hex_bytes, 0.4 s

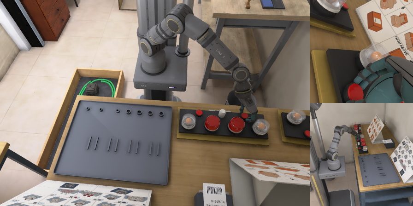R 380 809 462, 0 100 0, 49 0 -87, 28, tips 12 18 105, 20 59 105, 6 59 105. Base. Camera 1735, -2 83 55, 100 3 0

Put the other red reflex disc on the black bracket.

8008008008008008008B480A79E808807853808800851808800800800
